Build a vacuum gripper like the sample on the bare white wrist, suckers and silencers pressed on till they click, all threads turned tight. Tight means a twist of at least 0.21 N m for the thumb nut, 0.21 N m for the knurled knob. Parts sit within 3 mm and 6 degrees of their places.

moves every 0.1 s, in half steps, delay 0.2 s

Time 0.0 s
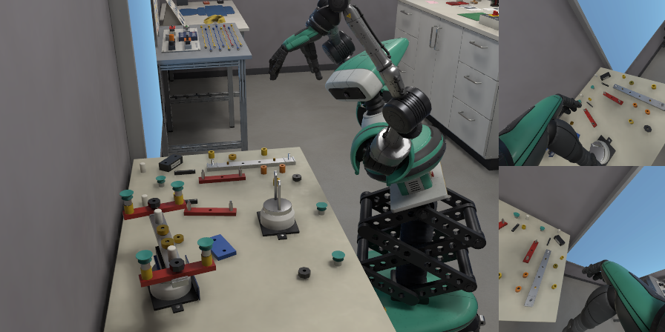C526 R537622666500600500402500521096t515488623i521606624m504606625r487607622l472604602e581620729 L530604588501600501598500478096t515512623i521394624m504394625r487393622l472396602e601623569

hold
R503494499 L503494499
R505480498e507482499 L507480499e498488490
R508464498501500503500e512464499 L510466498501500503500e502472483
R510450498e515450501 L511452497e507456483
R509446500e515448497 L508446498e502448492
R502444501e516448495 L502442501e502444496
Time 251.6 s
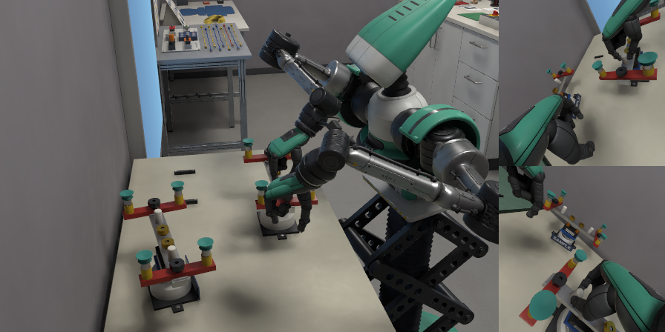C526 R520657537496600497404496473003t521534624i516559625m507545563r490543556l478542550e521596627 L519652482501600500583499444029t516484624i515423625m506456574r490460566l479461559e614633458

R498508498
R502508498
R504506498
R504506498
R506506500
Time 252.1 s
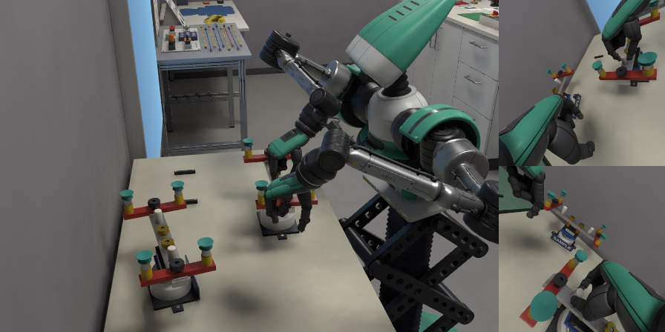C526 R520657537496600497404496473003t521534624i516559625m507545563r490543556l478542550e521596627 L519652482501600500583499444029t516484624i515423625m506456574r490460566l479461559e614633458

R506506502
R506506504
R504508506
R500508506
R498508506
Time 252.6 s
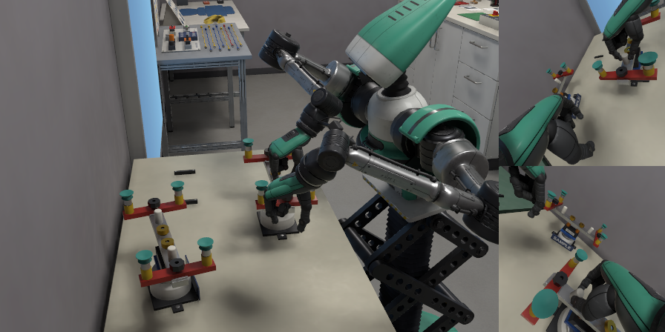C526 R521657537496600497404496473003t521535624i516560625m507545563r490543556l478542550e521596627 L518652482501600500583499444029t516484624i515423625m506456574r490460566l479461559e614633458

R496508506
R494508504
R494508502
R494508500
R496508500
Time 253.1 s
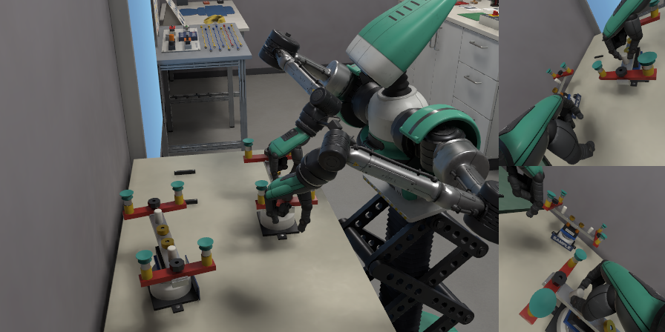C526 R520657538496600497404496472003t521534624i516559625m507545563r490543556l478542550e521596628 L519652482501600500583499444029t516484624i515423625m506456574r490460566l479461559e614633458

R500508498
hold
hold
hold
R502502500
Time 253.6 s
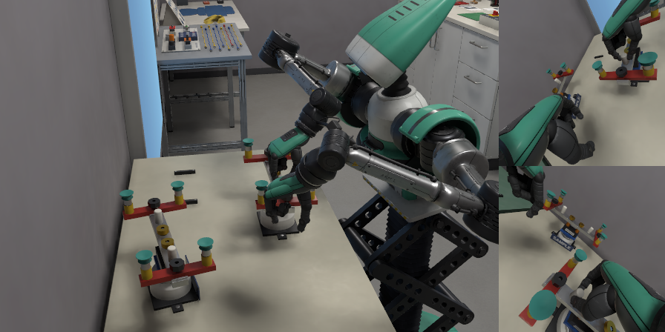C526 R520657538496600497404496473003t521534624i516559625m507545563r490543556l478542550e521597627 L518652482501600500583499444029t516484624i515423625m506456574r490460566l479461559e614633458

R502498500
R500494500
R500490500
hold
hold
